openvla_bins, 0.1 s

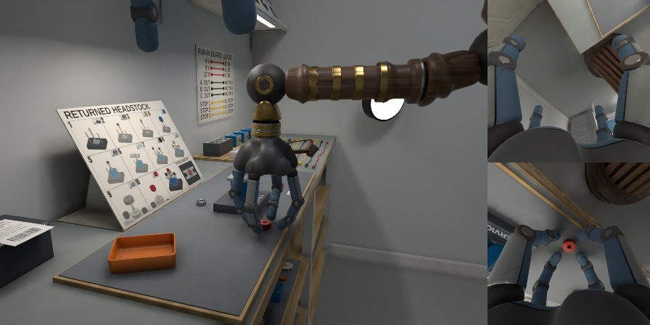R 46 122 735, 0 97 23, -44 21 -87, 52, tips 0 -36 179, 36 0 179, 0 36 179, -36 0 178. L -112 -102 232, 0 97 22, 15 -22 96, 195, tips 0 110 179, 110 0 179, 0 -110 179, -110 0 179. Base. Camera 322, 0 -97 -23

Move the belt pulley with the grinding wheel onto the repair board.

128 115 125 128 131 129 68 128 128 128 128 128 128 128 128 128 128 128 128 128 128 128 128 128 128 255 128 128 128 128 128 128 128 128 128 128 128 128 128 128 128
